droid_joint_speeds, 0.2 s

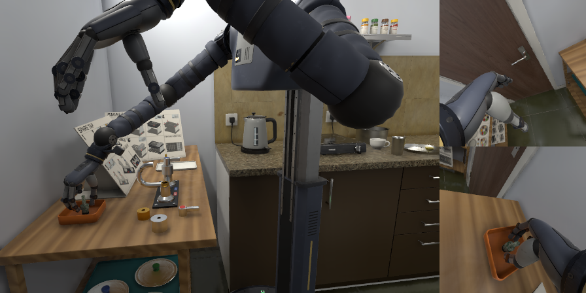R joints 50 22 -77 58 53 -31 10, 626 -103 40, 0 0 -100, 85 53 0, 33, tips 15 23 124, 24 70 125, 6 71 125, -10 41 64, -22 39 59. L joints 23 51 0 120 50 -96 23, 494 359 376, 0 0 -100, -100 0 0, 96, tips 15 12 123, 21 -106 124, 4 -106 125, -13 -107 122, -28 -104 102. Torso joints 911. Base. Camera 491 762 392, -34 -91 -22, -94 35 -1

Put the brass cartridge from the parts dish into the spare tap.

[0.01, 0.03, 0.02, 0.08, -0.06, -0.06, 0.09, 0.61, 0.000, -0.011, 0.000, 0.000, 0.016, 0.000, 0.000, 0.010, 0.000, 0.000, 0.000, 0.000, 0.000, 0.000, 0.000, 0.00, 0.00, 0.00, 0.00, 0.00, 0.00, 0.00, 0.00, 0.000, 0.000, 0.000, 0.000, 0.000, 0.000, 0.000, 0.000, 0.000, 0.000, 0.000, 0.000, 0.000, 0.000, 0.000, 0.000, 0.000, 0.000, 0.00]
